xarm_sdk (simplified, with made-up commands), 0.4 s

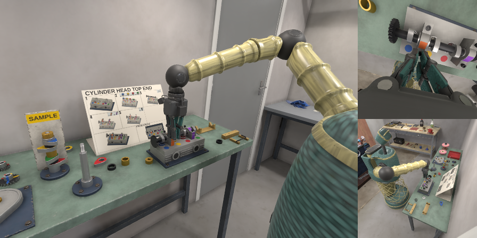R 637 -19 126, 1 1 -100, -3 -100 -1, 8. Base. Camera 90 432 456, 71 -61 -35, -64 -77 5
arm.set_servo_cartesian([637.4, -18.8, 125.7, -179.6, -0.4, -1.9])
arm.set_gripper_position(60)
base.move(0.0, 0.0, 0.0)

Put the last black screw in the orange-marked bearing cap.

arm.set_servo_cartesian([637.5, -18.9, 122.7, -179.6, -0.5, -2.0])
arm.set_gripper_position(0)
base.move(0.1, 0.0, 0.0)
